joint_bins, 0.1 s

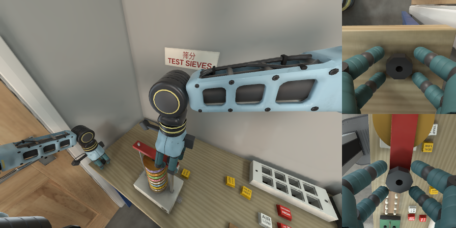R joints 134 5 -103 102 133 -76 96, 317 68 286, 0 0 -100, 98 -17 0, 27, tips 19 -21 131, 19 22 131, -19 21 131, -19 -22 131. L joints 103 93 -127 105 83 -66 -93, 361 472 15, 0 0 -100, 29 96 0, 34, tips 19 25 131, 19 -25 131, -19 -25 131, -19 25 131. Torso joints 688. Base. Camera 136 24 601, 77 20 -61, 25 -97 0

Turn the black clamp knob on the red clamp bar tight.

122 129 133 129 122 124 91 60 128 128 128 128 128 128 128 128 128 128 128 128 128 128 128 128 128 128 128 76 128 128 128 128 128 128 128 128 128 128 128 128 128 128 128 128
